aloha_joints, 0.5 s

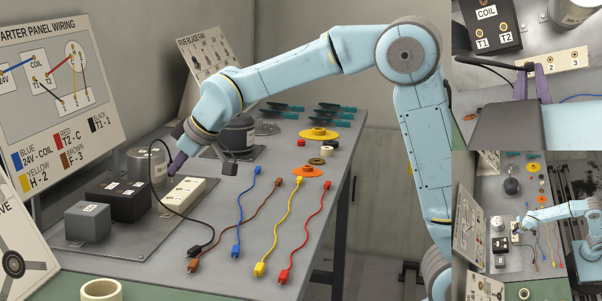R joints -7 12 -11 103 -7 35 -14, 600 -33 94, 58 -6 -81, -2 -100 6, 12. Torso joints 266. Base. Camera 160 1040 481, 28 -91 -29, -95 -30 0
[-0.115, 0.203, -0.196, 1.791, -0.125, 0.618, -0.248, 0.16, 0.266, 0.000, 0.000, 0.000]

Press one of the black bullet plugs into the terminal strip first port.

[-0.113, 0.222, -0.183, 1.812, -0.066, 0.589, -0.209, 0.00, 0.266, 0.000, 0.000, 0.000]
